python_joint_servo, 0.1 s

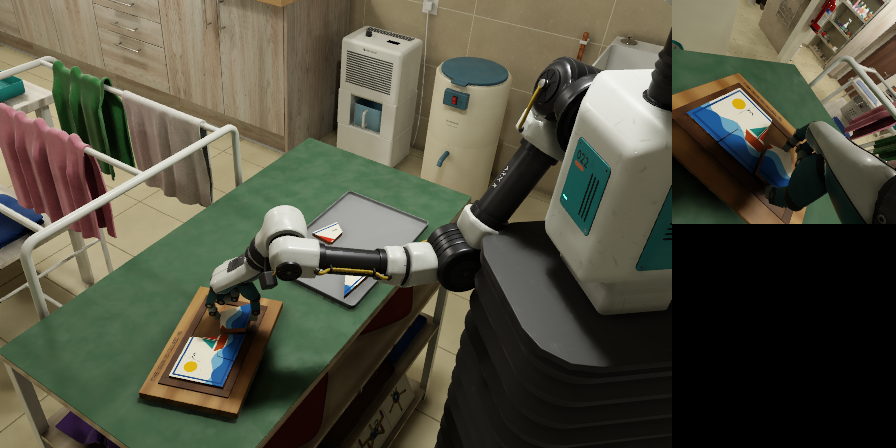R joints 20 -3 81 -10 -67 12, 554 -227 47, -4 1 -100, 98 -18 -4, 36, tips 16 12 125, 15 81 125, 7 45 63, -10 42 56, -22 42 51. Torso joints 458. Base. Camera 521 627 909, -14 -78 -60, -99 15 4
arm.servo_j([0.355, -0.051, 1.412, -0.168, -1.170, 0.201])
arm.gripper.move(0.036)
arm.move_thumb(0.016, 0.012, 0.125)
arm.move_index(0.015, 0.081, 0.125)
arm.move_middle(0.007, 0.045, 0.063)
arm.move_ring(-0.010, 0.042, 0.056)
arm.move_little(-0.022, 0.042, 0.051)
torso.move(0.458)
base.move(0.000, 0.000, 0.000)

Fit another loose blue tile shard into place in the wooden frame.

arm.servo_j([0.346, -0.060, 1.408, -0.196, -1.149, 0.218])
arm.gripper.move(0.021)
arm.move_thumb(0.015, 0.020, 0.123)
arm.move_index(0.016, 0.073, 0.125)
arm.move_ring(-0.010, 0.043, 0.056)
arm.move_little(-0.021, 0.041, 0.052)
